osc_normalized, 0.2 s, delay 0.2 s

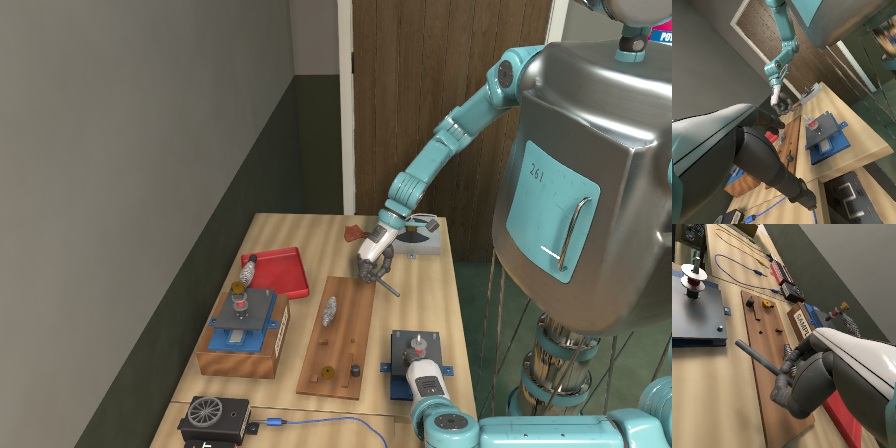R 360 -229 85, 0 -1 -100, 94 35 0, 0, tips 18 35 106, 19 53 108, 6 45 63. L 403 138 131, -6 -44 -90, 11 89 -44, 96, tips 15 12 123, 24 -105 124, 6 -106 125. Base. Camera 657 649 825, -20 -82 -53, -97 25 -3

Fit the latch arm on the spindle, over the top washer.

[-0.015, 0.063, 0.018, -0.003, -0.001, 0.234, 1.00, 0.000, 0.000, 0.000, 0.000, 0.000, 0.000, 0.000, 0.000, 0.000, 0.000, 0.000, 0.000, 0.000, 0.000, 0.000, -1.00, 0.000, 0.000, 0.000, 0.000, 0.000, 0.000, 0.000, 0.000, 0.000, 0.000, 0.000, 0.000]
